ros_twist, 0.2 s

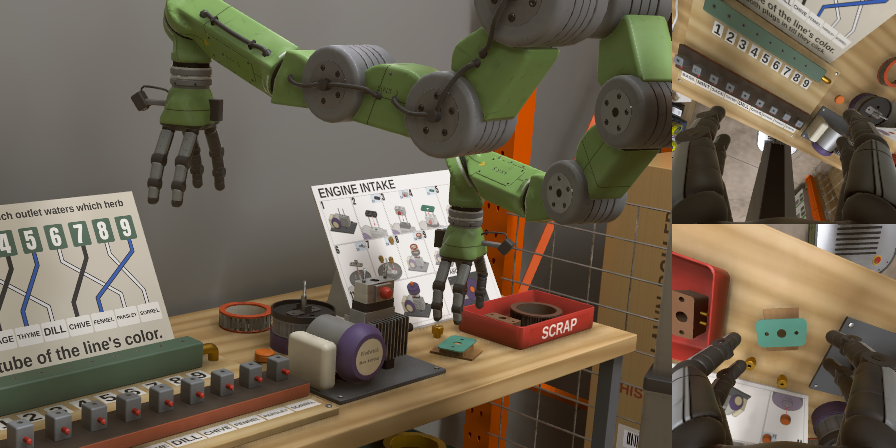R 351 -405 85, -1 0 -100, 1 100 0, 94, tips 19 -55 146, 18 55 146, -18 55 147, -18 -55 147. L 628 50 329, 0 0 -100, 14 -99 0, 126, tips 18 74 147, 18 -74 147, -18 -74 147, -18 74 147. Base. Camera -260 1416 635, 42 -88 -21, -90 -44 5

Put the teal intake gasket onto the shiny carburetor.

right_twist: {linear: {x: -0.008, y: -0.012, z: -0.088}, angular: {x: 0.03, y: -0.01, z: 0.06}}
right_gripper: {position: 0.095}
right_thumb: {thumb_x: 0.000, thumb_y: 0.000, thumb_z: 0.000}
right_index: {index_x: 0.000, index_y: 0.000, index_z: 0.000}
right_middle: {middle_x: 0.000, middle_y: 0.000, middle_z: 0.000}
right_ring: {ring_x: 0.000, ring_y: 0.000, ring_z: 0.000}
left_twist: {linear: {x: 0.000, y: 0.000, z: 0.000}, angular: {x: 0.00, y: 0.00, z: 0.00}}
left_gripper: {position: 0.126}
left_thumb: {thumb_x: 0.000, thumb_y: 0.000, thumb_z: 0.000}
left_index: {index_x: 0.000, index_y: 0.000, index_z: 0.000}
left_middle: {middle_x: 0.000, middle_y: 0.000, middle_z: 0.000}
left_ring: {ring_x: 0.000, ring_y: 0.000, ring_z: 0.000}
cmd_vel: {linear: {x: 0.000, y: 0.000}, angular: {z: 0.00}}
